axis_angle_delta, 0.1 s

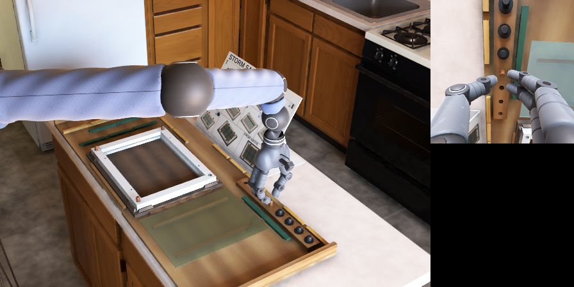R 872 -472 71, 0 0 -100, -100 6 0, 19, tips 0 -22 177, 15 20 178, -15 20 178. Base. Camera -61 -1521 1150, 48 69 -54, 82 -57 1

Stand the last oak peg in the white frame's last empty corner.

position: 0.0 0.0 -1.4; gripper: 1.9; thumb: 0.0 -0.1 0.0; index: 0.0 0.0 0.0; middle: 0.0 0.0 0.0
base: 0.0 0.0 0.0
